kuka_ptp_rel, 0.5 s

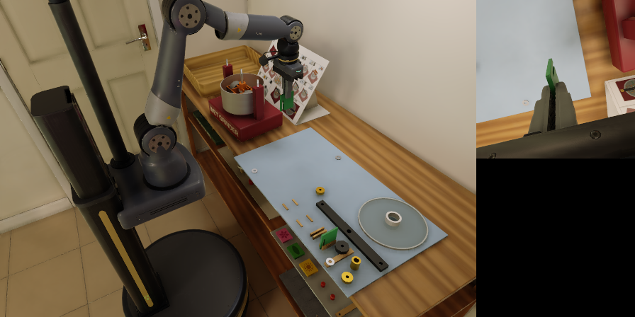R joints 2 30 74 0 76 -4, 535 -18 265, 0 0 -100, -3 100 0, 4. Torso joints 515. Base. Camera -44 -858 841, 31 70 -65, 89 -46 -7

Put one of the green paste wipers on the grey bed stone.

PTP_REL {A1 -12.54, A2 4.41, A3 -12.24, A4 -0.24, A5 7.94, A6 12.11}
GRIP(0.4)
